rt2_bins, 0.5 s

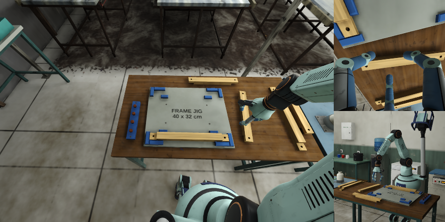R 394 -94 103, 11 4 -99, 85 -52 7, 69, tips 0 -43 147, 37 21 147, -37 22 146. Base. Camera 36 224 669, 47 11 -88, 22 -98 0

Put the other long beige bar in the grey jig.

0 170 44 128 118 119 64 131 128 128 128 128 128 128 128 128 128 128 128 128
